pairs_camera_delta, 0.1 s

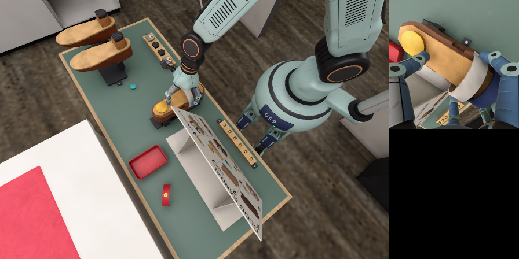R -56 -133 722, -25 45 86, 77 -44 46, 96, tips 0 -56 147, 49 28 147, -48 27 147. Base. Camera 746, 7 -34 -94

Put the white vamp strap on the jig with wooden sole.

position x=+1 y=+0 z=+1 grip=-9 thumb thumb_x=+0 thumb_y=-16 thumb_z=+0 index index_x=-30 index_y=+9 index_z=+0 middle middle_x=+29 middle_y=+10 middle_z=+0 | base forward=+0 left=+0 turn_left=+0.0
